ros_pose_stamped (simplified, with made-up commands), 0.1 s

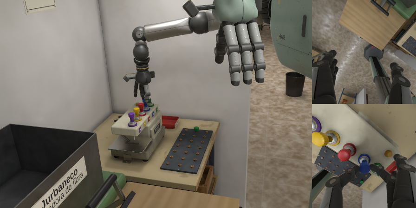R 537 -586 236, 0 -1 -100, 22 -97 1, 23, tips 0 -20 144, 23 78 145, 0 21 147, -23 77 145. L 442 300 624, 0 0 -100, 0 -100 0, 126, tips 0 76 145, 23 -74 147, 0 -74 147, -23 -74 147. Base. Camera 678 895 803, -12 -92 -37, -99 16 -7
right_pose: {position: {x: 0.5369, y: -0.5863, z: 0.2359}, orientation: {x: 0.994, y: 0.113, z: 0.001, w: 0.007}}
right_gripper: {position: 0.0229}
right_thumb: {thumb_x: 0.0000, thumb_y: -0.0198, thumb_z: 0.1443}
right_index: {index_x: 0.0230, index_y: 0.0780, index_z: 0.1454}
right_middle: {middle_x: 0.0000, middle_y: 0.0208, middle_z: 0.1472}
right_ring: {ring_x: -0.0230, ring_y: 0.0772, ring_z: 0.1448}
left_pose: {position: {x: 0.4424, y: 0.3002, z: 0.6237}, orientation: {x: -1.000, y: 0.000, z: 0.001, w: 0.000}}
left_gripper: {position: 0.1261}
left_thumb: {thumb_x: 0.0000, thumb_y: 0.0757, thumb_z: 0.1449}
left_index: {index_x: 0.0230, index_y: -0.0741, index_z: 0.1465}
left_middle: {middle_x: 0.0000, middle_y: -0.0741, middle_z: 0.1465}
left_ring: {ring_x: -0.0230, ring_y: -0.0741, ring_z: 0.1465}
base: {forward: 0.0000, left: 0.0000, turn_left: 0.000}

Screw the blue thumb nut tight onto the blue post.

right_pose: {position: {x: 0.5356, y: -0.5854, z: 0.2350}, orientation: {x: 0.961, y: 0.278, z: 0.002, w: 0.007}}
right_gripper: {position: 0.0233}
right_thumb: {thumb_x: 0.0000, thumb_y: -0.0212, thumb_z: 0.1443}
right_index: {index_x: 0.0230, index_y: 0.0779, index_z: 0.1455}
right_middle: {middle_x: 0.0000, middle_y: 0.0196, middle_z: 0.1471}
right_ring: {ring_x: -0.0230, ring_y: 0.0772, ring_z: 0.1447}
left_pose: {position: {x: 0.4425, y: 0.3000, z: 0.6237}, orientation: {x: -1.000, y: 0.000, z: 0.000, w: 0.000}}
base: {forward: 0.0000, left: 0.0001, turn_left: 0.000}
